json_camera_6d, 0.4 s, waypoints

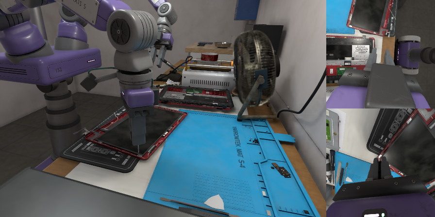R -58 65 440, -2 91 40, -36 -38 85, 10. L -32 -181 782, -23 96 -15, -93 -17 33, 24. Camera 298, 2 -91 -41
{"right": {"position": [-0.058, 0.065, 0.440], "rotation": [-0.934, 0.130, -0.334, -0.358, -0.384, 0.851], "gripper": 0.010}, "left": {"position": [-0.032, -0.181, 0.782], "rotation": [-0.296, -0.215, -0.931, -0.928, -0.167, 0.333], "gripper": 0.024}}

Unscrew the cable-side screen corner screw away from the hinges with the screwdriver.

{"right": {"position": [-0.058, 0.064, 0.441], "rotation": [-0.843, -0.233, 0.486, 0.538, -0.332, 0.774], "gripper": 0.000}, "left": {"position": [-0.032, -0.182, 0.782], "rotation": [-0.296, -0.217, -0.930, -0.928, -0.167, 0.335], "gripper": 0.024}}
